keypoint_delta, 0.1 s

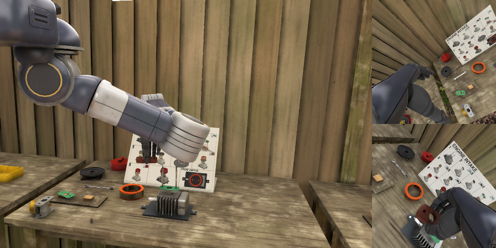R -134 320 1021, -1 100 -1, -14 1 99, 31, tips 15 21 125, 21 68 125, 4 68 125, -13 67 122, -28 65 109. L -450 11 986, 0 100 0, -18 0 -98, 96, tips 15 12 123, 21 -106 124, 4 -106 125, -13 -107 122, -28 -104 102. Base. Camera 533, 1 18 98, 100 -3 0

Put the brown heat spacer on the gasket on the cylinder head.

R546495522493499514508499485t499515497i500492498m500497499r500497499l500501500 L500500500 B500500500
